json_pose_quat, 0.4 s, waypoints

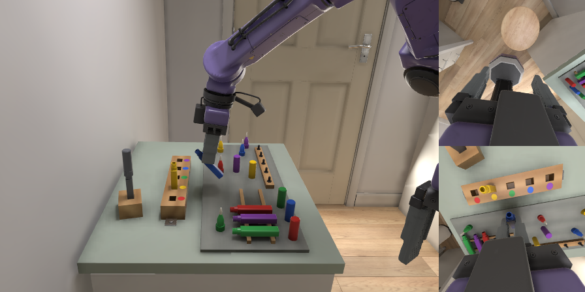R 451 -513 96, 12 -8 -99, -55 -83 0, 17. L 475 -7 165, 0 0 -100, 0 -100 0, 94. Camera 834 57 421, -54 -74 -40, -82 58 3
{"right": {"position": [0.451, -0.513, 0.096], "rotation": [0.021, 0.955, -0.288, 0.069], "gripper": 0.017}, "left": {"position": [0.475, -0.007, 0.165], "rotation": [0.000, -1.000, 0.000, 0.000], "gripper": 0.094}}

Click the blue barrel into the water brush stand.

{"right": {"position": [0.464, -0.560, 0.107], "rotation": [0.070, 0.928, -0.280, 0.236], "gripper": 0.000}}
